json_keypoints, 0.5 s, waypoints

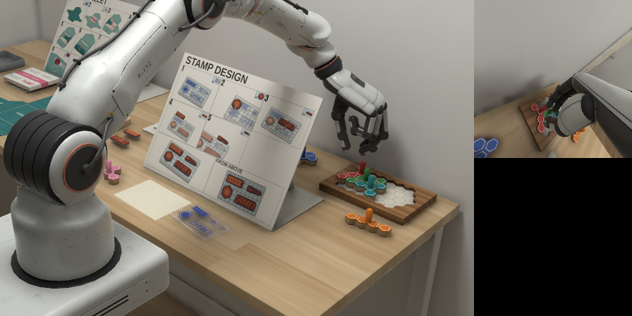R 832 -41 109, 0 2 -100, 51 -86 -2, 19, tips 21 47 176, 34 87 177, 9 86 178, -14 57 93, -30 55 85. Base. Camera -426 -792 802, 66 59 -46, 67 -74 2
{"arm": {"points": [832.7, -43.5, 228.8, 822.3, -24.2, 109.2, 841.9, -57.7, 108.4], "thumb": [20.6, 46.5, 176.1], "index": [33.7, 86.9, 177.4], "middle": [8.9, 86.4, 177.6], "ring": [-13.6, 57.1, 93.3], "little": [-30.4, 55.3, 84.5]}, "base": [0.0, 0.0, 0.000]}

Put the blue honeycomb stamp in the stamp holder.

{"arm": {"points": [856.0, 99.5, 224.9, 826.8, 126.4, 110.0, 854.5, 99.5, 103.3], "thumb": [20.8, 46.0, 176.1], "index": [33.7, 87.4, 177.3], "middle": [8.9, 86.8, 177.6], "little": [-30.2, 55.2, 84.4]}}
